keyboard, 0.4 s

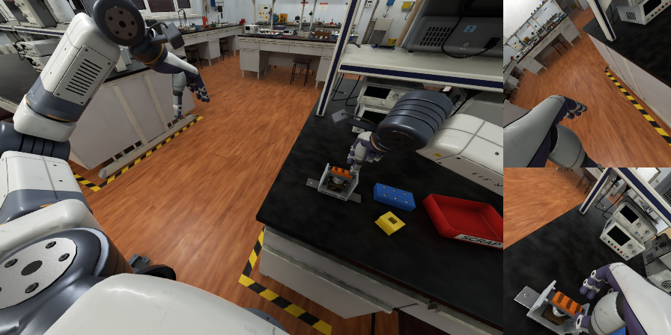R 290 330 345, 0 100 0, 44 0 90, 29, tips 15 24 124, 24 68 125, 7 68 125, -10 40 66, -21 39 59. L -167 207 465, 0 100 0, -44 0 -90, 96, tips 15 12 123, 21 -106 124, 4 -106 125, -13 -107 122, -28 -104 102. Base. Camera 449, 0 70 72, 100 0 0

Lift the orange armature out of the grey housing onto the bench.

R> a14 f22 w2 x13 thumb 0 7 0 index 0 -10 0 middle 0 -10 1 ring 0 1 0
